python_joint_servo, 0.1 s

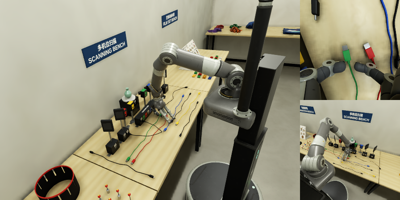R joints -36 63 -30 101 37 37 148, 571 79 10, -3 -9 -100, -100 1 3, 18, tips 0 -22 158, 30 123 158, 0 19 160, -30 124 157. Torso joints 876. Base. Camera -272 1027 956, 60 -60 -52, -74 -67 -8
arm.servo_j([-0.621, 1.104, -0.527, 1.762, 0.651, 0.640, 2.585])
arm.gripper.move(0.018)
arm.move_thumb(0.000, -0.022, 0.158)
arm.move_index(0.030, 0.123, 0.158)
arm.move_middle(0.000, 0.019, 0.160)
arm.move_ring(-0.030, 0.124, 0.157)
torso.move(0.876)
base.move(0.000, 0.000, 0.000)

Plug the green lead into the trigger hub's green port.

arm.servo_j([-0.615, 1.115, -0.518, 1.757, 0.662, 0.628, 2.581])
arm.gripper.move(0.010)
arm.move_thumb(0.000, -0.018, 0.158)
arm.move_index(0.030, 0.126, 0.157)
arm.move_middle(0.000, 0.015, 0.160)
